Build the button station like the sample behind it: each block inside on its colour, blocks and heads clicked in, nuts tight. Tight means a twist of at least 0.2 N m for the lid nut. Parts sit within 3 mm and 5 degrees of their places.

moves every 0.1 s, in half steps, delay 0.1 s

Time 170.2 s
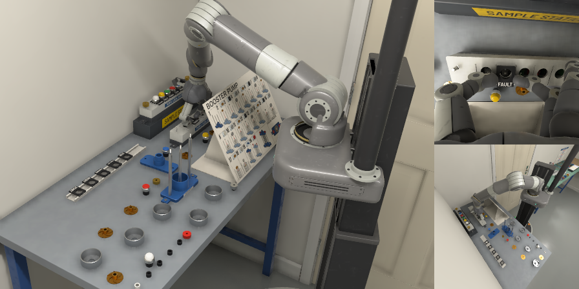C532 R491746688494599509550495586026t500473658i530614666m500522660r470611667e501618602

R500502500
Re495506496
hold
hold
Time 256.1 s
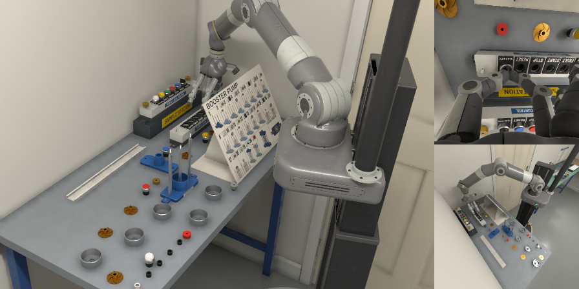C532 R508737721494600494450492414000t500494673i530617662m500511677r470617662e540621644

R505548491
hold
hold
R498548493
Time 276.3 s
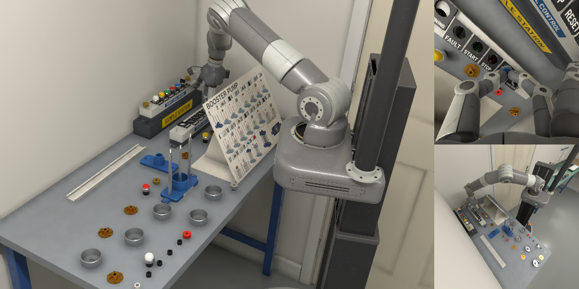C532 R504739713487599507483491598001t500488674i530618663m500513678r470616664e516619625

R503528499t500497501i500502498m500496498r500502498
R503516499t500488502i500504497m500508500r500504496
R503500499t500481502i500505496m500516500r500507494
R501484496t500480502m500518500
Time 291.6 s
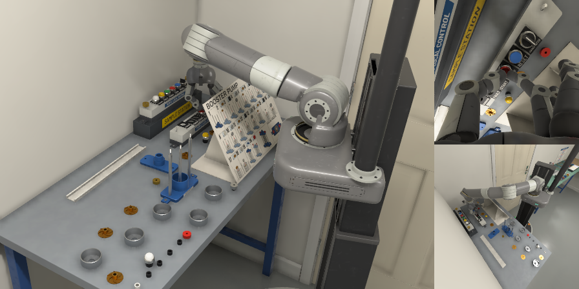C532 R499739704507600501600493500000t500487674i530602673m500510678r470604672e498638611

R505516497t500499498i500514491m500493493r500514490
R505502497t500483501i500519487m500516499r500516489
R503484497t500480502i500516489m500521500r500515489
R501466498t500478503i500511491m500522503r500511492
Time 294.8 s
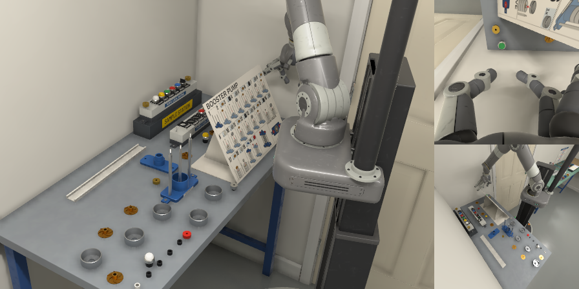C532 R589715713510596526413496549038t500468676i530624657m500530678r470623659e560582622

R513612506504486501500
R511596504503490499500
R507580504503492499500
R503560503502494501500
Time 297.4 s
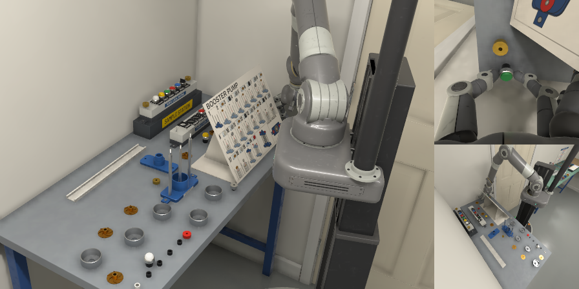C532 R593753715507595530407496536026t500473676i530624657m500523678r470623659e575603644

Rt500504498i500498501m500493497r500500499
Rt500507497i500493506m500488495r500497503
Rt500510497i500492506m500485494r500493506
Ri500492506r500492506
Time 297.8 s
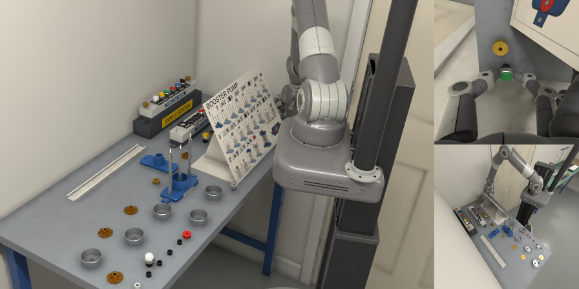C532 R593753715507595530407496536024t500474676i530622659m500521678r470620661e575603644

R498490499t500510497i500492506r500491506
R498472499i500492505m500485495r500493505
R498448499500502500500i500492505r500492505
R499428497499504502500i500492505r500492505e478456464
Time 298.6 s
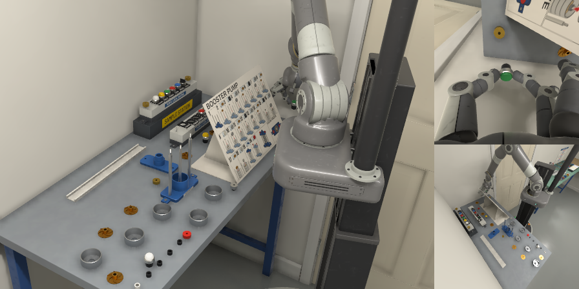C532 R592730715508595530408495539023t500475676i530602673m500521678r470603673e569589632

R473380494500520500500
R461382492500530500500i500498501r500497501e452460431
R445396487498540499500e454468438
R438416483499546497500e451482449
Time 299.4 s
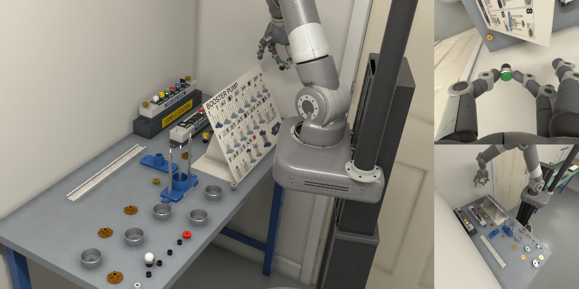C532 R571688708521595522441494581023t500475676i530594676m500521678r470595676e548576606

R401470463498574499500
R401480463498576499500
R404490466496576499500
R403500470496576499500
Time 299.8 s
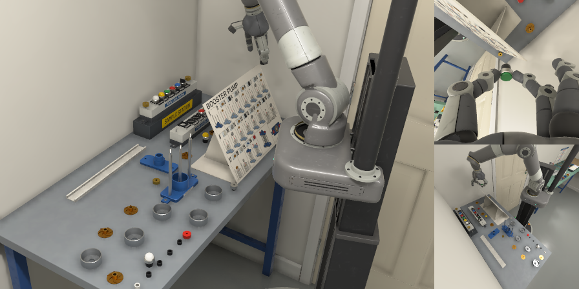C532 R551681700529595508492495600023t500475676i530594676m500521678r470595676e533581602

R404508472498576499500
R402516478500574500500
R399522488500574500500
R396538497498574499500
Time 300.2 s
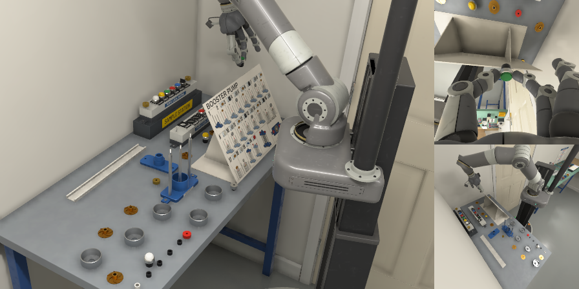C532 R530682694529595490547495588023t500475676i530594676m500521678r470595676e521593605

R396554505498574499500
R407574511500566500500
R423592512499556502500
R442610511499544502500e477588535
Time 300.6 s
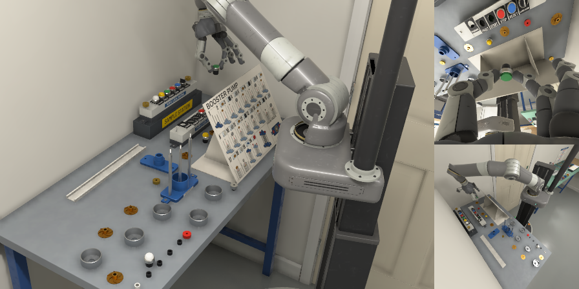C532 R508692694521595476585494552023t500475676i530594676m500521678r470595676e513610615

R459620512501532503500e477586526
R470618509501524503500
R479610506501518503500
R487594507501514503500
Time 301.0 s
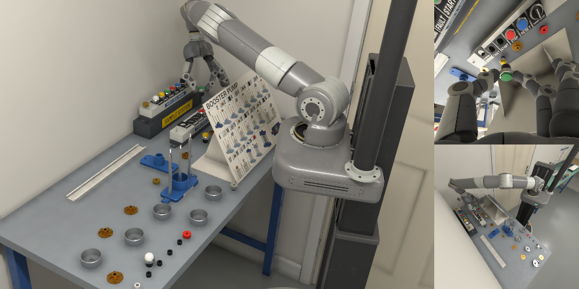C532 R497716696514595471596495528023t500475676i530594676m500521678r470595676e508629622

R490580505501510503500
R493558502501506503500
R496538501502504501500
R497522501
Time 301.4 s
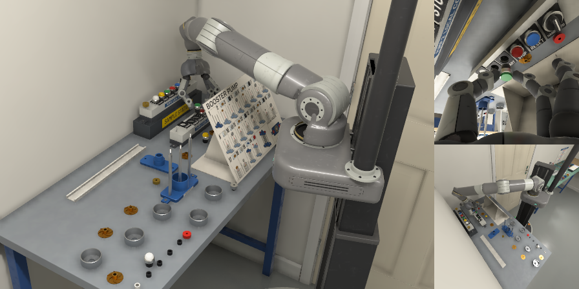C532 R495734697510595470598496520023t500475676i530594676m500521678r470595676e508639625

R500514500
hold
R500500500
hold
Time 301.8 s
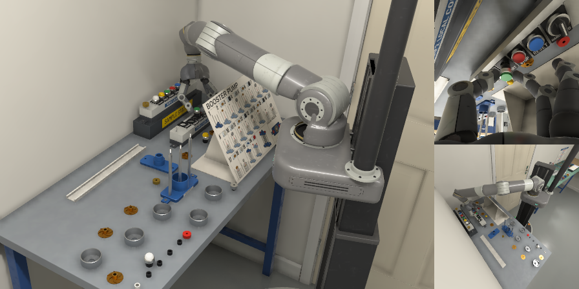C532 R494737697510595471598495519023t500475676i530594676m500521678r470595676e508641626

hold
R500502500
R501504498501500503500
R499508497
R500508500
R500510500
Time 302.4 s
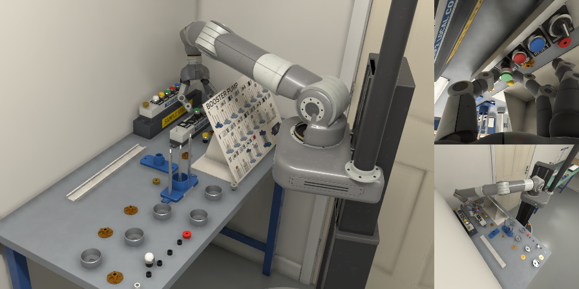C532 R494738697509595471598497519023t500475676i530594676m500521678r470595676e507641625

R500508500
R500506500
hold
hold
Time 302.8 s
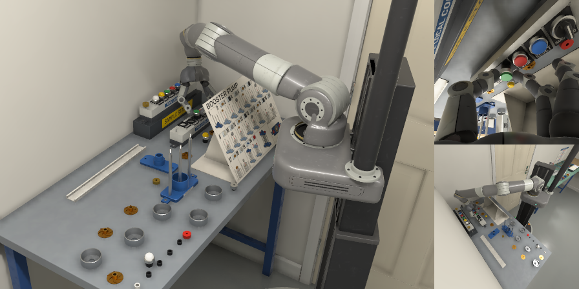C532 R494740697509595471598496519023t500475676i530594676m500521678r470595676e507642625

R500502500t500512496i500502499m500482493r500501499
R500506500t500519492i500503499m500471487r500503499
R500510500t500523490i500502499m500466483r500502499
R500514500m500465483r500500501
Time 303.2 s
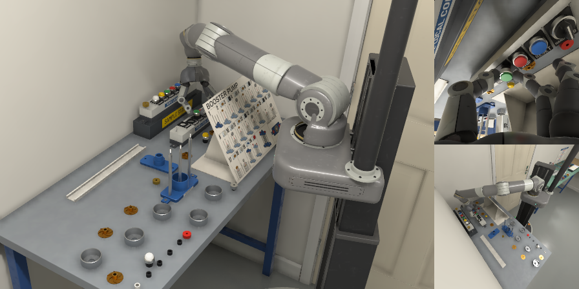C532 R494740697509595471598496519022t500476675i530596676m500521678r470596676e507642626

R500516500i500499501r500498501
R501518498i500499501
Ri500498501
hold
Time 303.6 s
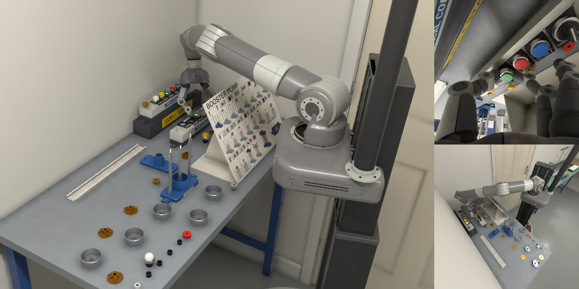C532 R494742697509595471598496519021t500477675i530596676m500521677r470595676e508644626

hold
R500506500498500499500t500511496m500481493
R500502500t500499500i500501500m500499500
Rt500499500m500501500
R501500498t500498500m500503500
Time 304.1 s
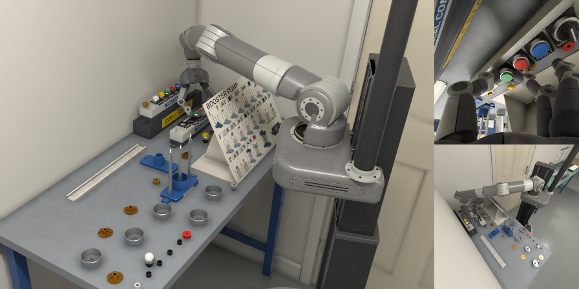C532 R494742697510595471598496519022t500475675i530595676m500521678r470595676e508644626

Rt500497500m500503500
Rm500503500
hold
R500496500t500500499m500502500
R500490500t500499500i500511494m500502500r500511494
R500484500i500517491m500502500r500517491
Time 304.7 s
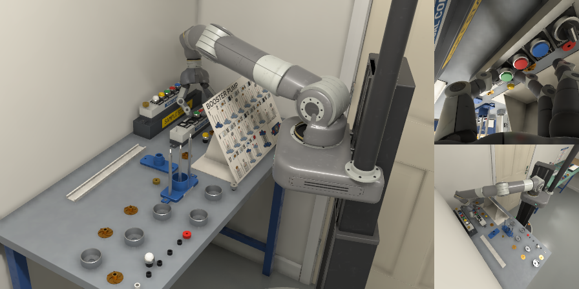C532 R494742697509595471598496519030t500472675i530595676m500526678r470595676e508644626

R501478498t500498501i500522486r500517490
R500474500r500516489
R500482500i500506495m500501500r500514490
Ri500505496r500510492
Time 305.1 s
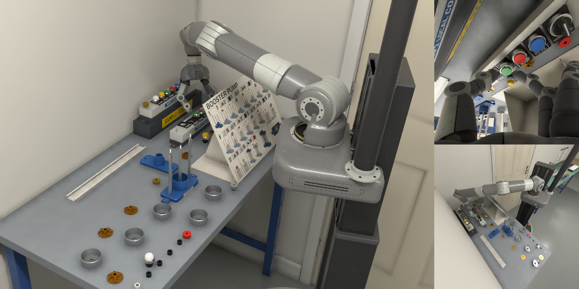C532 R494737697509595471598496519033t500471675i530615665m500527678r470614666e508641625

R500500500r500506495
R500500500i500506495
Rt500503500i500508493m500496500
R501500498506500500500t500504500
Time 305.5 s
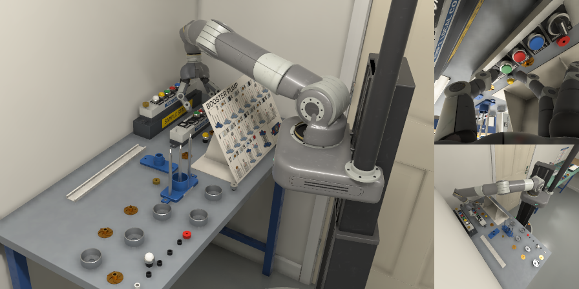C532 R494736697509595471598496519034t500470675i530618663m500528678r470624658e508640625

R501498498512500502500m500496500
R499496496515500500500t500504500m500496500e475482465
R501498498515500500500t500504500m500496500
R501500498515500500500t500504500i500501499m500496500
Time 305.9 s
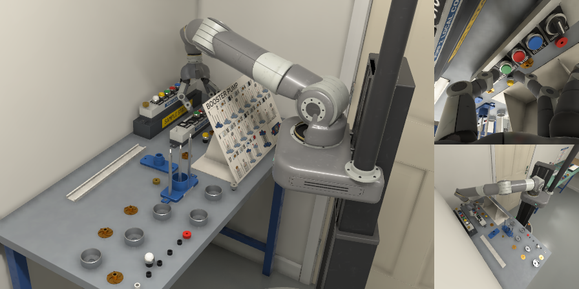C532 R494736697509597477598495519026t500474675i530624658m500524678r470624657e505637620

R501500498513500500500t500504500m500496500
R501500496513500500500t500504500m500496500
R501500498515500500500t500504500m500496500
R501500498515500500500t500504500m500496500
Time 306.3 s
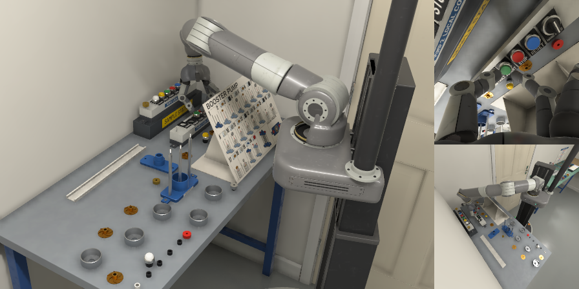C532 R494736697509599487598494518017t500479675i530623659m500519678r470624657e501634613

R501500496515500500500t500504500m500496500
R501502498515500500500t500504500m500496500
R501500498513500500500t500504500m500496500
R501500498t500504500m500496500
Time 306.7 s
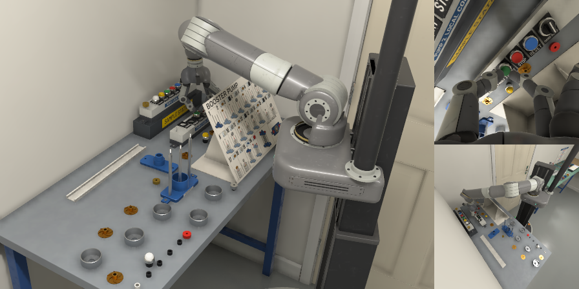C532 R494736697508600498598493517008t500483675i530623659m500514678r470624657e497632606

Rt500504500m500496500
R500504500t500504500m500495500
R500510500t500501500
R501516498502500501500t500503499i500501499m500493497r500499501e494514498
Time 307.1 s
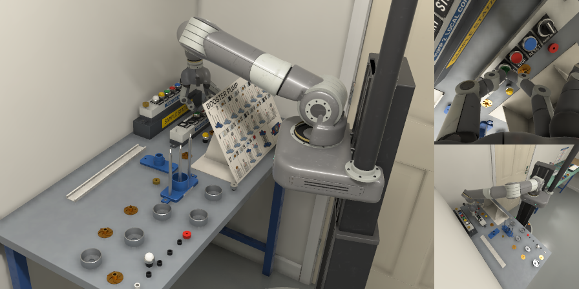C532 R494737697508600501598492517000t500487675i530623659m500510678r470624657e496632604

R501522496i500499500r500497503
R501532496i500499501r500495504
R501538496r500497503
R503544497
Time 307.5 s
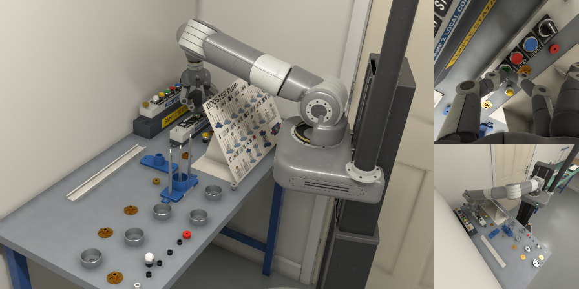C532 R494738696507600503598492517000t500488675i530619662m500511678r470622660e495633603

R503548497i500501499r500498501
R507540498t500502500r500499500
R507540498497500497500t500503499i500499500m500489496r500499501
Rt500504499i500498501m500488496r500498502
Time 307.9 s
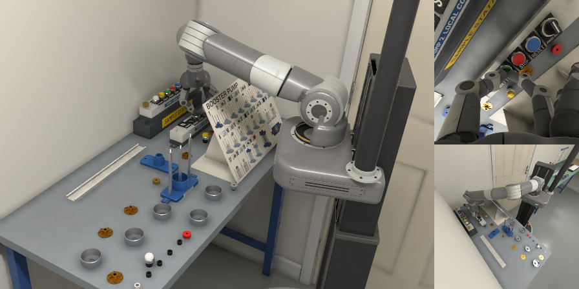C532 R494739696506600503598493518001t500488674i530621661m500512678r470618662e495633603

R505540497t500505499i500496503m500487495
R505538497i500496503r500498502
R505528497t500499500i500499501m500494497r500501499
R505516497t500489502i500505496m500507500r500505495
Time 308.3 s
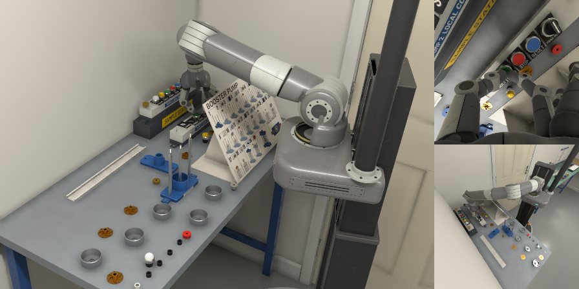C532 R494739696507600503598493518001t500488674i530617663m500512678r470617664e495633604

R505500497t500482502i500508494m500517500r500507494
R505484497t500480503m500519501
R505472491498492499500t500482502m500512501r500504497
R507468483498482499500t500492501i500501499
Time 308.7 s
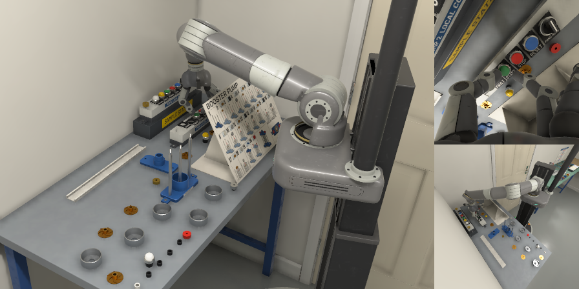C532 R495738696508600501598492517026t500475675i530624658m500525678r470624658e496632603

R512482468496466499500t500498500
R519502453492452500500
R522514442490442499500e506462481
R525518441490438497500t500501500e505466478
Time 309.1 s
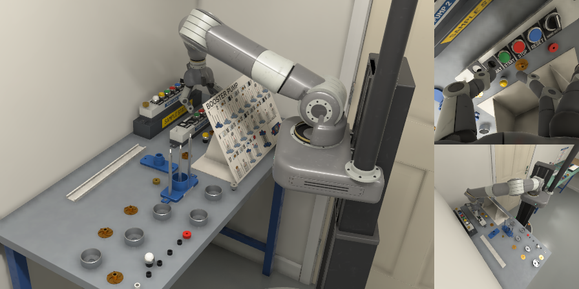C532 R498734689507600500591493541038t500467676i530625657m500529678r470625657e497623600

R521532446491446495500
R519542453493460496500
R516536463496476499500
R511520472498490499500
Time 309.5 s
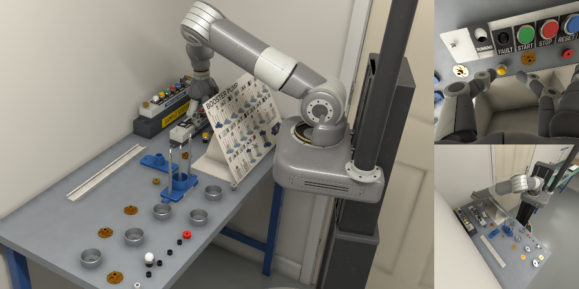C532 R503741677510599497567495574038t500468676i530625657m500529678r470625657e498618596

R505508483
hold
hold
hold
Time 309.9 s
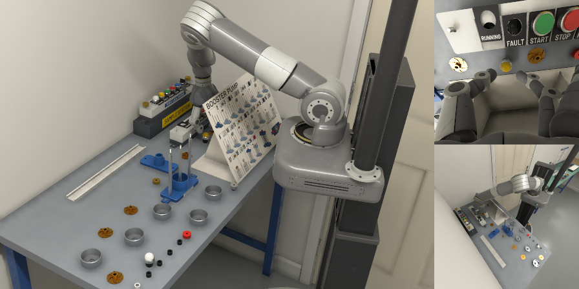C532 R504744673510599497564496577038t500468676i530625657m500529678r470625657e497618595

R501510503
R499520502
R499528502
R500528500
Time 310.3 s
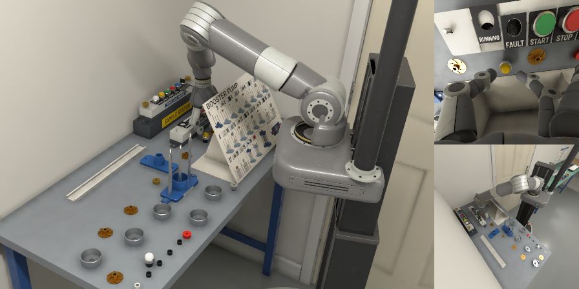C532 R504746674511599497564496577038t500468676i530625657m500529678r470625657e497619596

R500526500
R500520500
R500514500
R500508500
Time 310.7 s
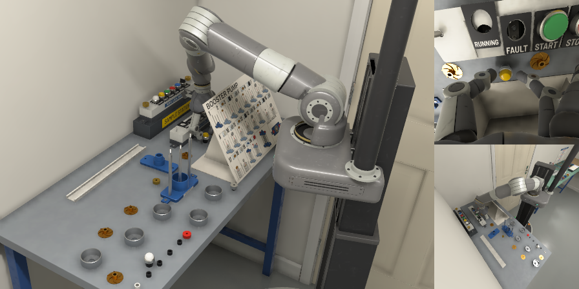C532 R504751674511599497564496577038t500468676i530625657m500529678r470625657e496623597

hold
hold
hold
Rt500505500m500495500
hold
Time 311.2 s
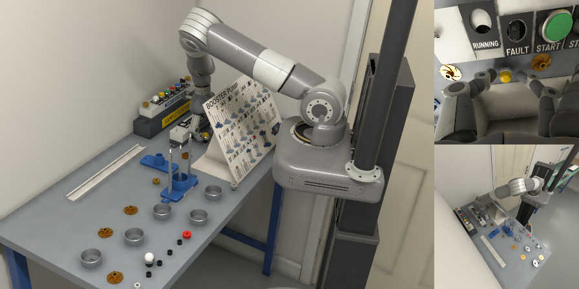C532 R504752674511599497564496577037t500468676i530625657m500529678r470625657e496623597

Rt500505500m500495500
Rt500505500m500495500
Rt500505500m500495500
Rt500501500m500499500
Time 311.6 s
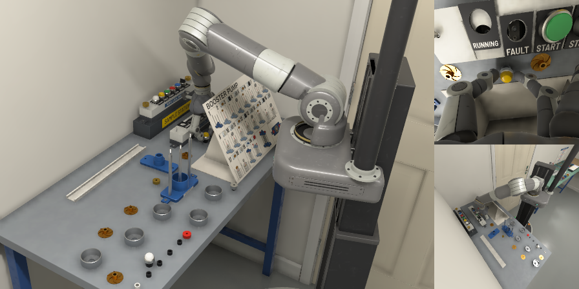C532 R504752674511599497564496577026t500474676i530625657m500523678r470625657e496623597

Rt500503499i500498502m500494498r500499501
Rt500507497i500494505m500488495r500495504
Rt500509496i500493506m500484494r500491507
Rt500509497i500493506m500486495r500492507
R500490500t500509497i500492506m500485495r500492506
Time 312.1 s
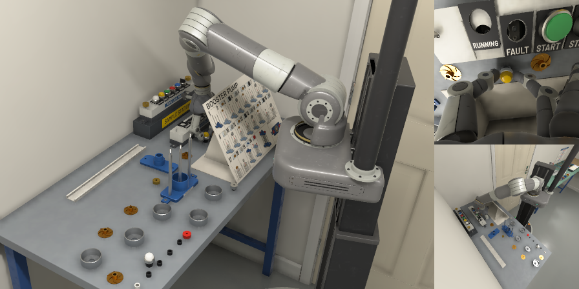C532 R504752674511599497564496577023t500475675i530620661m500522678r470619661e496623597

R500474500i500492506r500492506
R494452505i500492506r500492505
R486434510500502500500i500492505r500492505
R476430522500516500500r500492505
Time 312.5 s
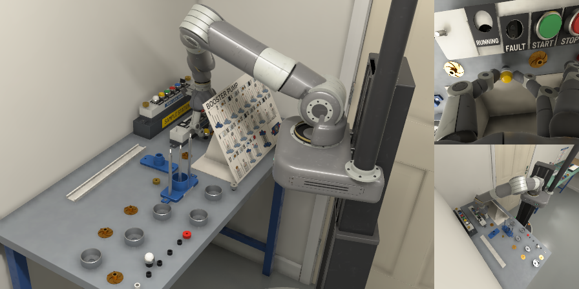C532 R504747674510599497564496577023t500475675i530612668m500522678r470610668e497620596

R466444535500542500500i500497502r500492505
R461466544498558499500i500496502e492538520
R462486543498562499500
R468498536500556500500
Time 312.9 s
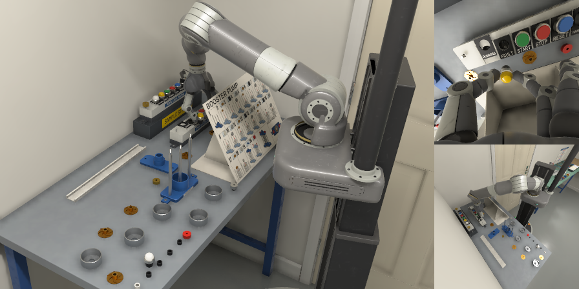C532 R497734681509599495582495557023t500475675i530605672m500522678r470601674e497621597

R474502530500548500500i500497502
R481506521499534502500i500496502
R488512513501520503500
R494512506502512501500i500499500
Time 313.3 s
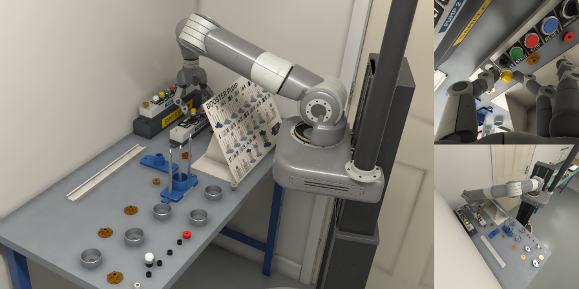C532 R491735687507599491597495524023t500475675i530600674m500522678r470600675e496629603

R497508503500506500500i500499500
hold
Ri500497501
R500500500
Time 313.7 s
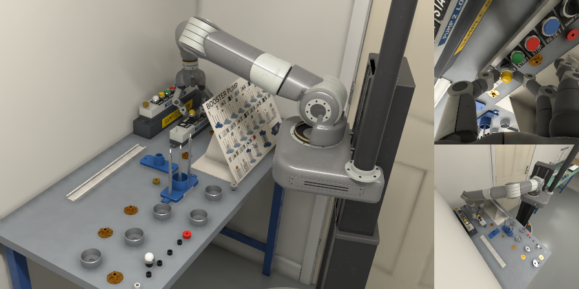C532 R490737689507599491598495518023t500475675i530598675m500522678r470600675e496631604

hold
hold
R498502499
R499504497
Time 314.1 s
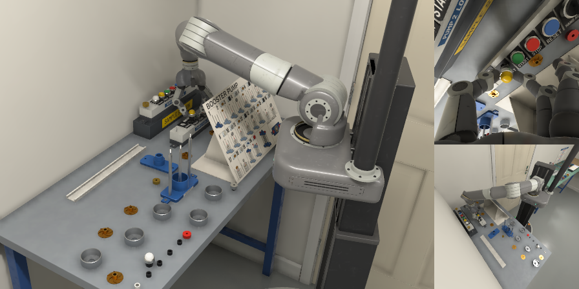C532 R490737689506599491598495518023t500475675i530595676m500522678r470600675e496631604

R499506497
R500508500
R500510500
R500510500
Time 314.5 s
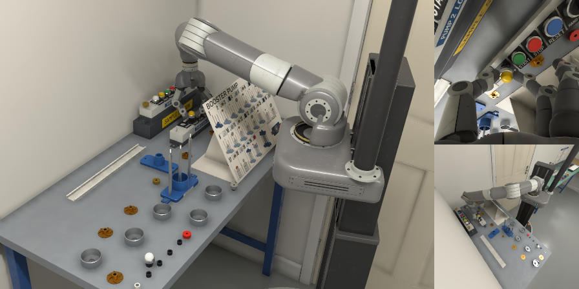C532 R489738688506599491598495518023t500475675i530595676m500522678r470600675e496632604

R500506500
hold
hold
R500502500t500512496i500501500m500482493r500501499
R500506500t500519493i500502499m500471488r500502498
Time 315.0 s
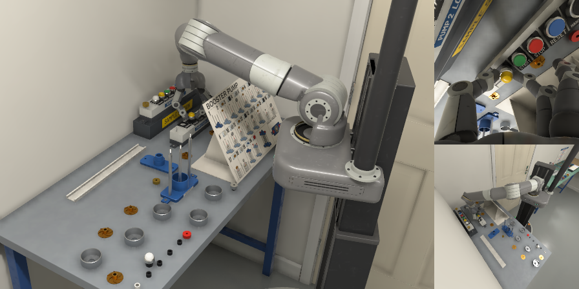C532 R489740689506599491598495518023t500475675i530595676m500522678r470600675e496633604

R500510500t500523491i500501499m500466484r500501499
R500512500i500499500m500466484r500498501
R501514498r500495502
R501516498
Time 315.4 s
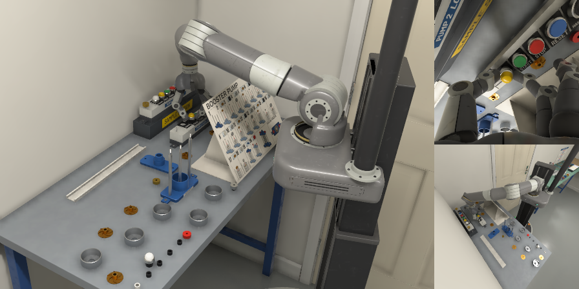C532 R489741689506599491598495518021t500476675i530596675m500521677r470600674e496634605

Ri500499501
hold
hold
R500506500t500511496m500482493
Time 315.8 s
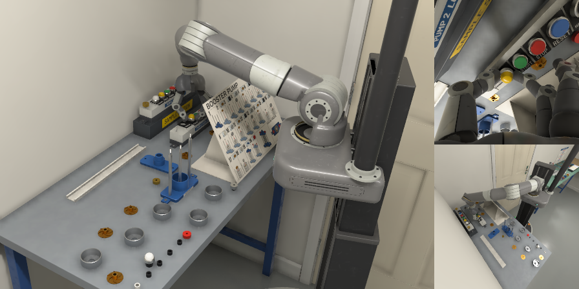C532 R489742689506599491598496518021t500477675i530595676m500521677r470596676e496634605

R500502500t500499500i500500499m500499500
Rt500498500m500501500
R500500500t500497500m500502500
Rt500497500i500501500m500503500
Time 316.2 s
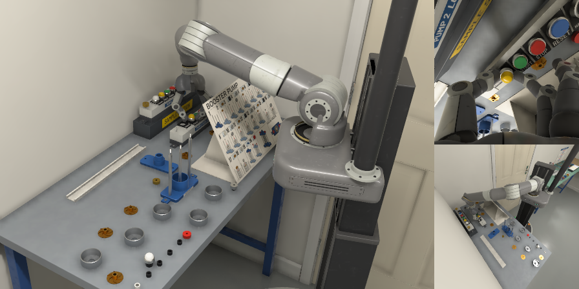C532 R489742689506599491598496518025t500475675i530595676m500523678r470596676e496634605

Rt500497500
Rt500497500
R501496498t500497500
R501490498
